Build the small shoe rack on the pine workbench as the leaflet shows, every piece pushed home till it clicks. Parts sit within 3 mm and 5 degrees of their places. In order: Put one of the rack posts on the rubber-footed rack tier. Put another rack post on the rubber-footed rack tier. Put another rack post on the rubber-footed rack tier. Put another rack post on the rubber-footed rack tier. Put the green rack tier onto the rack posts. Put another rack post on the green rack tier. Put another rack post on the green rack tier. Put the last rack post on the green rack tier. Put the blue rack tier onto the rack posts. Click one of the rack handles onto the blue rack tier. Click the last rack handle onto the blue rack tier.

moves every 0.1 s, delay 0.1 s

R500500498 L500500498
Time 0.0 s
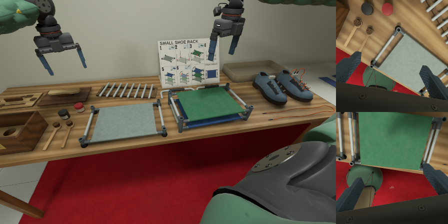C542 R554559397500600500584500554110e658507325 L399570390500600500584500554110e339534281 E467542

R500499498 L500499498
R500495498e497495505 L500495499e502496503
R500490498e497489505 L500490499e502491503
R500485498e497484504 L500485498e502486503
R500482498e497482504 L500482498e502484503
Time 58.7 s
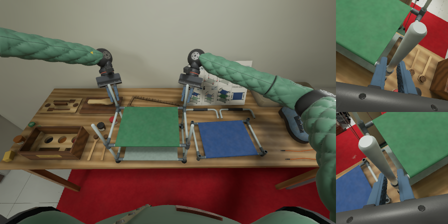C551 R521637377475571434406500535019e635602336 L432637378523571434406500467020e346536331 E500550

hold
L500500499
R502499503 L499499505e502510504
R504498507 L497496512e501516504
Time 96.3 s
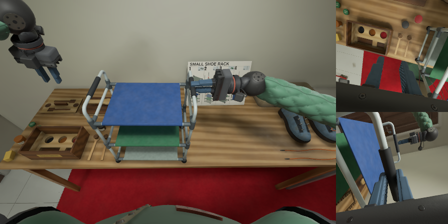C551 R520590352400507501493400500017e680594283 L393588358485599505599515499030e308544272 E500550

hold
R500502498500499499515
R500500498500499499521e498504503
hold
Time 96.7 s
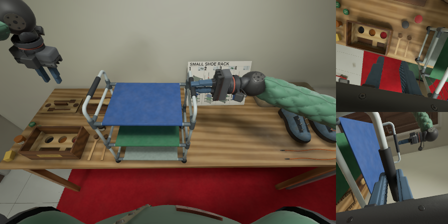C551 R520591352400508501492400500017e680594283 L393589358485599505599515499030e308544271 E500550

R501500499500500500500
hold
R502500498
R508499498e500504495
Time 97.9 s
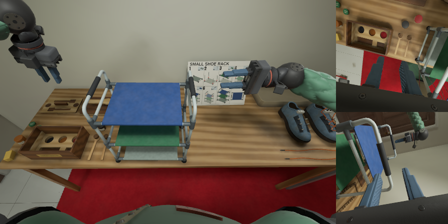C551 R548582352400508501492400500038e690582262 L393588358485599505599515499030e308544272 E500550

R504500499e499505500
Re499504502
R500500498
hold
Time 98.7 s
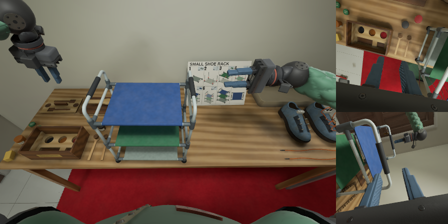C551 R549581352400508501492400500038e690582259 L393588358485599505599515499030e308544272 E500550

hold
hold
hold
hold
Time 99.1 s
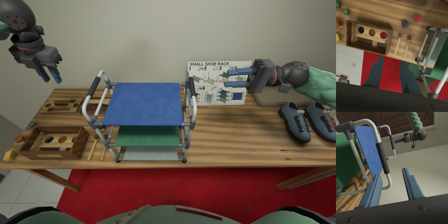C551 R549581352400508501492400500038e690582259 L393588358485599505599515499030e308544272 E500550

done
